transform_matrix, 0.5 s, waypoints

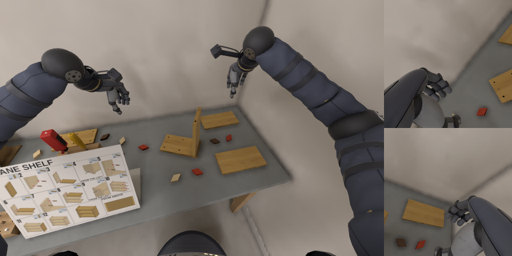R 625 -160 369, 0 0 -100, 100 -8 0, 55, tips 15 12 124, 21 82 125, 4 82 125, -12 82 122, -28 80 109. L 550 266 343, 0 0 -100, -100 10 0, 42, tips 15 -18 124, 21 -75 125, 4 -75 125, -13 -75 122, -28 -77 109. Base. Head 0 47. Camera 129 -1 672, 68 0 -73, 0 -100 0
right matrix: 0.083 0.997 0.000 0.625 0.997 -0.083 0.003 -0.160 0.003 0.000 -1.000 0.369; gripper: 0.055; thumb: 0.015 0.012 0.124; index: 0.021 0.082 0.125; middle: 0.004 0.082 0.125; ring: -0.012 0.082 0.122; little: -0.028 0.080 0.109
left matrix: -0.097 -0.995 0.002 0.550 -0.995 0.097 -0.001 0.266 0.000 -0.002 -1.000 0.343; gripper: 0.042; thumb: 0.015 -0.018 0.124; index: 0.021 -0.075 0.125; middle: 0.004 -0.075 0.125; ring: -0.013 -0.075 0.122; little: -0.028 -0.077 0.109
base: 0.000 0.000 0.000
head: 0.000 0.821

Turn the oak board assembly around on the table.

right matrix: 0.424 0.906 0.001 0.617 0.906 -0.424 -0.004 -0.132 -0.003 0.002 -1.000 0.354; gripper: 0.023; thumb: 0.016 0.028 0.122; index: 0.021 0.070 0.124; middle: 0.004 0.074 0.125; ring: -0.012 0.075 0.122; little: -0.028 0.078 0.109
left matrix: -0.097 -0.995 0.002 0.550 -0.995 0.097 -0.001 0.266 0.001 -0.002 -1.000 0.343
